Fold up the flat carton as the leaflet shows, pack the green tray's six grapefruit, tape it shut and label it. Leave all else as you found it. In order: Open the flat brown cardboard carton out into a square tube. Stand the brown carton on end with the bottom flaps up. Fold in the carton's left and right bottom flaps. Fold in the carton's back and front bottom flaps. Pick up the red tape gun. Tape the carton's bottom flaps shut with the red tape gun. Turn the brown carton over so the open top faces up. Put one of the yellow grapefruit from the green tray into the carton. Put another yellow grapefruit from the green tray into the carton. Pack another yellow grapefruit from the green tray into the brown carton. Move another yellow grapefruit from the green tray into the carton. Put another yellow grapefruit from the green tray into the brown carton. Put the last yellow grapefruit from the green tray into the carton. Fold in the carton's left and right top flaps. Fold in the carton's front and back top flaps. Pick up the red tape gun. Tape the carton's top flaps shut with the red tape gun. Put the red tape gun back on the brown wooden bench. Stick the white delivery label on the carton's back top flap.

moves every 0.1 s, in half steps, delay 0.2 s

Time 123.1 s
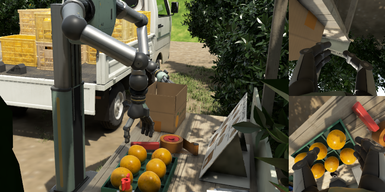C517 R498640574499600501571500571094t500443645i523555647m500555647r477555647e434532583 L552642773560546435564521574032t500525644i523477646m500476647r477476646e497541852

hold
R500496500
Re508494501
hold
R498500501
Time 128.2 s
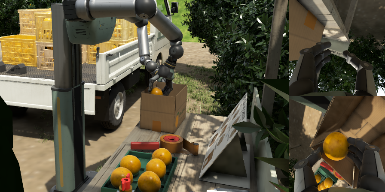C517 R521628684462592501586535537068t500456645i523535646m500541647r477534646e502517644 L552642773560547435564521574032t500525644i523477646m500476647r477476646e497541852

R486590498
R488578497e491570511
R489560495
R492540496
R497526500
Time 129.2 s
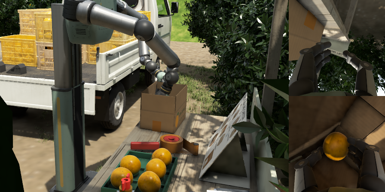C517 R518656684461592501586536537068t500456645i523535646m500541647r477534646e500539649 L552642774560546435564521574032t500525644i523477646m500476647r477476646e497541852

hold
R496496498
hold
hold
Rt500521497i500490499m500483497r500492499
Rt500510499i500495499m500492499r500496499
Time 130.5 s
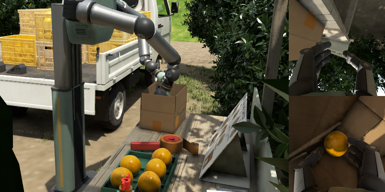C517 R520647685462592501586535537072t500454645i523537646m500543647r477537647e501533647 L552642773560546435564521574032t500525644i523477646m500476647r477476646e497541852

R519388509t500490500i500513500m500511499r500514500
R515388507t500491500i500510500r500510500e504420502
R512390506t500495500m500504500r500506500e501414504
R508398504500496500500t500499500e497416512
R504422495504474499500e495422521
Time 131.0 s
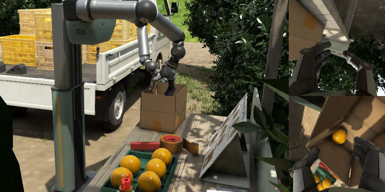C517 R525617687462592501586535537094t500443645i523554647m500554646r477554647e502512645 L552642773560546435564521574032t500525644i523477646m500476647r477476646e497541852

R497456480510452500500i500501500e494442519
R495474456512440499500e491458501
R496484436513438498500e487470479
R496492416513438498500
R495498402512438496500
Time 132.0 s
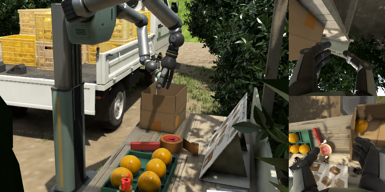C517 R525607649474596487514517597093t500444645i523555647m500555646r477555647e491494627 L552642774560546435564521574032t500525644i523477646m500476647r477476646e497541852

R493526379510448497500e456528426
R494528380509448496500e454536430
R495532382509448496500e452544434
R494532380509448496500e447544437
R494536380509446496500e452548448
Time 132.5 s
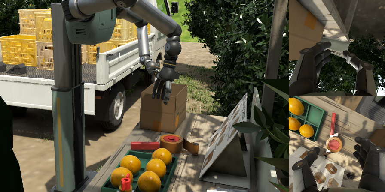C517 R524615615484598486466507594093t500444645i523555647m500555646r477555647e477503606 L552642773560546435564521574032t500525644i523477646m500476647r477476646e497541852

R495540382510444497500e455554456
R495542385510442497500e457558462
R494544390509440496500e466554473
R494544400511438495500e479540485
R495544415512438496500e493540498
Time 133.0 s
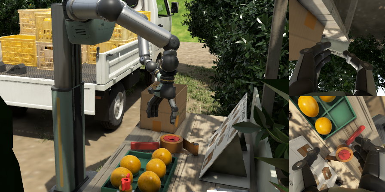C517 R523626583493599491423500564093t500444645i523555647m500555646r477555647e464517594 L552642773560547435564521574032t500525644i523477646m500476647r477476646e497541852

R496546431511436495500e503548500
R499544454511438495500e508548507
R499538471509442496500e517538513
R498524487506462498500e515526514
hold
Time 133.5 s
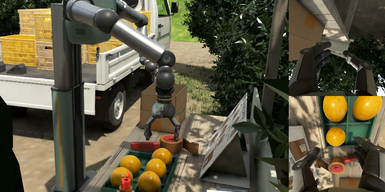C517 R523639567499600501401499511093t500444645i523555647m500555646r477555647e464528595 L552642773560547435564521574032t500525644i523477646m500476647r477476646e497541852

hold
R497498502
hold
hold
R498500501
R498500504 L499498498
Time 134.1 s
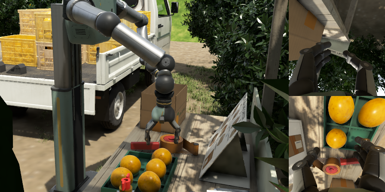C517 R523640566500600501400500506093t500444645i523555647m500555646r477555647e465529595 L552642773560546435564521574032t500525644i523477646m500476647r477476646e497541852

hold
hold
hold
R497544500t500504500i500496500m500496500r500497500
R497586500t500507500i500493500m500493500r500494500 L500500500
R498576501t500510500i500490500m500490500r500491500
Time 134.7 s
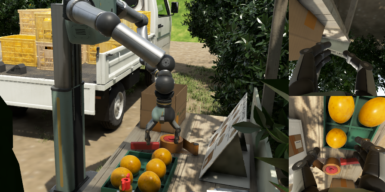C517 R523641566500600501400500506093t500444645i523555647m500555646r477555647e466532597 L552642773560546435564521574032t500525644i523477646m500476647r477476646e497541852

R500544500t500510500i500489500m500489500r500489500
R497516500499500498500i500489500m500488500r500489500
Rt500506500i500489500m500499500r500488500
Rt500498500i500499500m500498500r500499500
Rt500508500i500498500m500494500r500499500 L497498500
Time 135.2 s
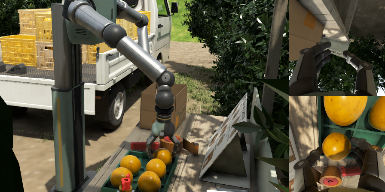C517 R523656566500600501400500506074t500453645i523540647m500544646r477541647e470541602 L552642773560546435564521574032t500525644i523477646m500476647r477476646e497541852

Rt500517499i500495499m500489499r500495499
Rt500520498i500492499m500488499r500492499
Rt500523497i500487498m500483498r500487498
Rm500482498r500487498
Rt500523496i500487498m500481498r500487498
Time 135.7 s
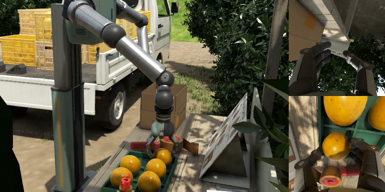C517 R523656566500600501400500506070t500455645i523537646m500543646r477538647e470541602 L552642773560547435564521574032t500525644i523477646m500476647r477476646e497541852

R498494501i500489499m500483499r500489499
R498480501
R498464501
R497442502
R498422507
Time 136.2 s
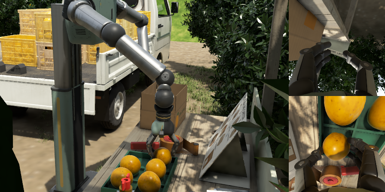C517 R523653566500600501400500506068t500456645i523534647m500541647r477536647e469538600 L552642773560547435564521574032t500525644i523477646m500476647r477476646e497541852

R499414536
R501414569500498500500
R506422592503488498500
R505432605506476495500
R505442612508460494500
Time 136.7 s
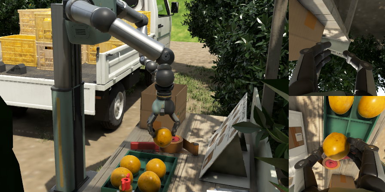C517 R524631579501600501400501502068t500456645i523534647m500541647r477536647e459522591 L552642773560546435564521574032t500525644i523477646m500476647r477476646e497541852

R505448612511448492500
R505452615513444491500e497472500 Le502502499
R505456615513446491500e505474504
R505458618511448492500e512482506
R506460617510450490500e518484511
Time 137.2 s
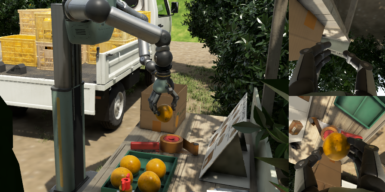C517 R526617610506599512410511457068t500456645i523534647m500541647r477536647e455514589 L552642773560546435564521574032t500525644i523477646m500476647r477476646e497541852

R508462616510450490500e527484517 Le505502496
R506462617511452492500e537486523
R506464617511452492500e542486527
R506468617511452492500e544488530
R507468618511452492500e549488536
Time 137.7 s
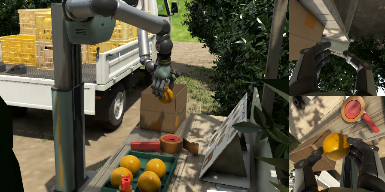C517 R529607643506597524441523423068t500456645i523534647m500541647r477536647e463509594 L552642773560547435564521574032t500525644i523477646m500476647r477476646e498541852

R506470620511450492500
R506470620512448489500
R506474620512448489500
R507476618513446491500
R509480617513444491500
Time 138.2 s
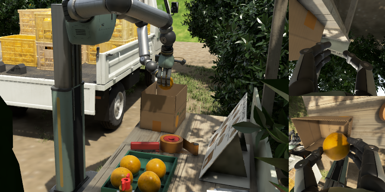C517 R532600676500594535485535407067t500456645i523534647m500541647r477536647e477507605 L552642773560546435564521574032t500525644i523477646m500476647r477476646e497541852

R508486616510446490500
R507492614510454490500e556494580
R504510611506474495500
R503532599503492498500
R497568564
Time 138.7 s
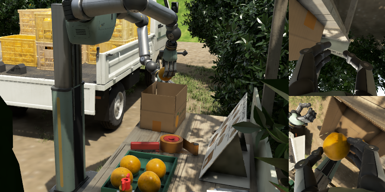C517 R535598709490591541528542414067t500456645i523534647m500541647r477536647e493506626 L552642773560546435564521574032t500525644i523477646m500476647r477476646e497541852

R490598527
R487614509
R488612507
R485608511
R487600512
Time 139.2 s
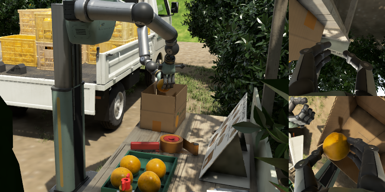C517 R533625719490590542528543414067t500456645i523534647m500541647r477536647e499523636 L552642773560547435564521574032t500525644i523477646m500476647r477476646e497541852

R488594511
R489588505
R492570503
R493552500
R496534501
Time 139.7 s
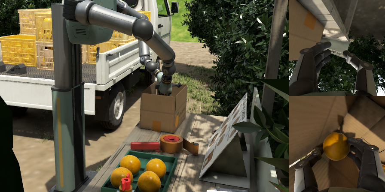C517 R531650723490590542528543414067t500456645i523534647m500541647r477536647e499540644 L552642773560547435564521574032t500525644i523477646m500476647r477476646e497541852

R497520500
R497506500
hold
hold
hold
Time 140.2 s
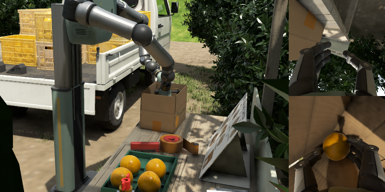C517 R530656723490590542528543414067t500456645i523534647m500541647r477536647e498544646 L552642773560546435564521574032t500525644i523477646m500476647r477476646e497541852

hold
hold
R498496497
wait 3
Rt500511499i500495499m500491499r500495499
R497496500t500499500i500499500m500499500r500499500
R497494500i500501500m500501500r500501500
R499486498
R503460488t500500499i500501500m500501500r500501500
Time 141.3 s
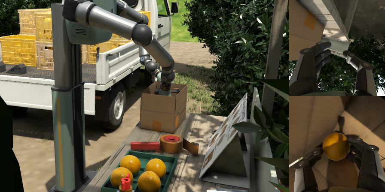C517 R530656723490590542528543414070t500454645i523535647m500542647r477536647e498544646 L552642773560546435564521574032t500525644i523477646m500476647r477476646e497541852

R507430480t500499500i500504500m500502500r500503500
R513404473t500495501i500510500m500506500r500510500
R512390472t500492501i500513500m500509500r500512500
R509386479t500490501i500514500m500511500r500513500
R505388484t500491500i500511500m500509500r500511500
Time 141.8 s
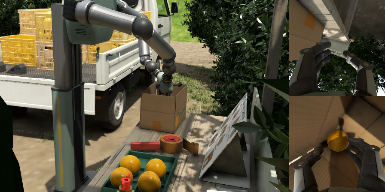C517 R533639718491590542528543414076t500452645i523541647m500546647r477542647e498530637 L552642773560546435564521574032t500525644i523477646m500476647r477476646e497541852

R504390485t500495500m500505500
R503396483500504503500m500501499
R497426480499524506500
R491458474498546511500
R485476456498556514500
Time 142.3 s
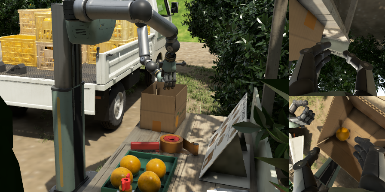C517 R535609714492590542524543413094t500443645i523554647m500555647r477555647e495513628 L552642773560546435564521574032t500525644i523477646m500476647r477476646e497541852

R481484440498558514500
R477488421498558514500
R472494407499558516500
R469500396499556516500e433504425
R469504389498552514500e427502427
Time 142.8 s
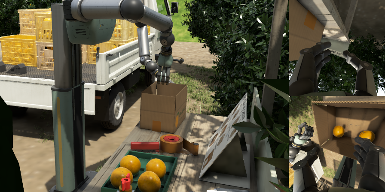C517 R531604697503591541471540413094t500443645i523554647m500555646r477555647e482515609 L552642773560546435564521574032t500525644i523477646m500476647r477476646e497541852

R469506386499550513500e420500432
R467508383499550513500
R469510386499546513500
R468514385498542514500
R469516386497542512500
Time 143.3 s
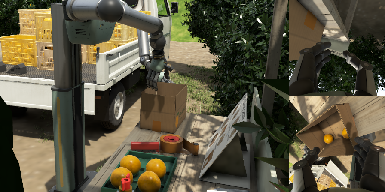C517 R522606666510592537428533439094t500443645i523554647m500555646r477555647e459516591 L552642773560546435564521574032t500525644i523477646m500476647r477476646e497541852

R470516388498542511500
R469516389498540511500
R469518389498540511500e437502479
R469520386498540511500e443498487
R470520388495540511500
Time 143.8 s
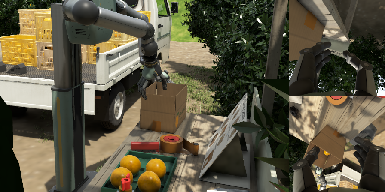C517 R514611635513594531407523472094t500443645i523554647m500555646r477555647e438518583 L552642773560546435564521574032t500525644i523477646m500476647r477476646e497541852

R470522388495540511500
R470524391498540511500
R471524390498542511500
R471524390495544511500
R470526391495544511500
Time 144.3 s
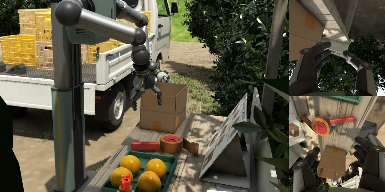C517 R505617604514596524401512511094t500443645i523554647m500555646r477555647e426519581 L552642773560546435564521574032t500525644i523477646m500476647r477476646e497541852

R470530391495546511500
R473530391494550512500
R472532394495552514500e521502502
R473536398495556514500e530506503
R476536406492558513500
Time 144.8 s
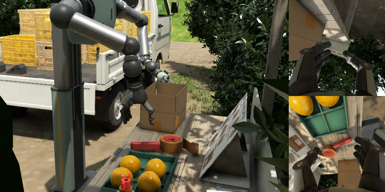C517 R497625573512598515415502553094t500443645i523554647m500555646r477555647e425522581 L552642773560547435564521574032t500525644i523477646m500476647r477476646e497541852

R478538422491556514500
R484536437491558514500
R489534458491558511500
R493532473491554511500
R495518489493532508500
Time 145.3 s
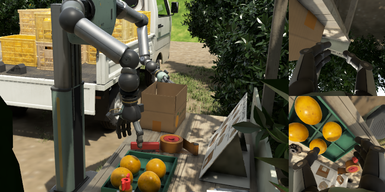C517 R492636551504600505456497590094t500443645i523554647m500555646r477555647e435527583 L552642773560547435564521574032t500525644i523477646m500476647r477476646e497541852

hold
hold
hold
hold
R500498500
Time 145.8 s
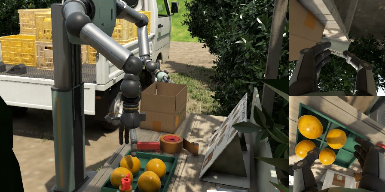C517 R491640549500600501474499597094t500443645i523554647m500555646r477555647e437529583 L552642773560546435564521574032t500525644i523477646m500476647r477476646e497541852

R501524502t500505500i500498500m500496501r500498500
R501568502500502500500t500509500i500494500m500492501r500494500
R501582504t500512500i500491500m500489500r500491500
R500560503i500489500m500489500r500489500
R498528501t500506500i500489500m500489500r500489500
